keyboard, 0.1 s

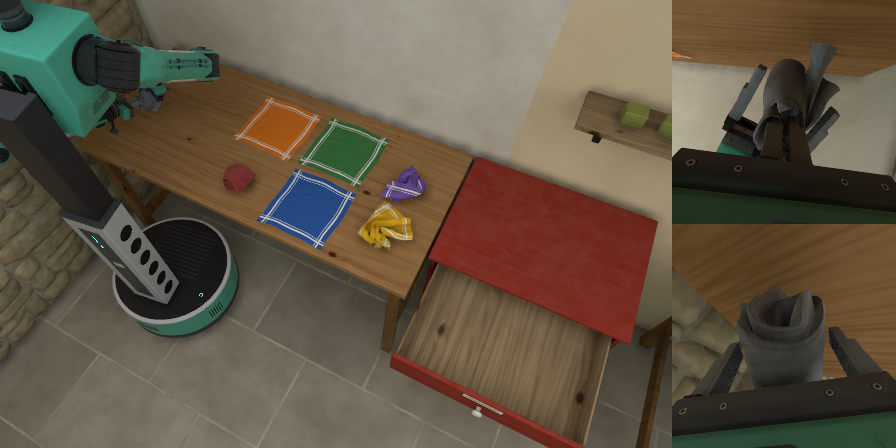R -857 1479 1542, -54 84 -1, 62 39 -68, 96. L -868 1451 1503, 56 36 74, -78 -6 62, 5. Base. Camera 2385, -3 85 52, 100 4 0

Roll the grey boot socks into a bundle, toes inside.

R> a1 f1 L> x4
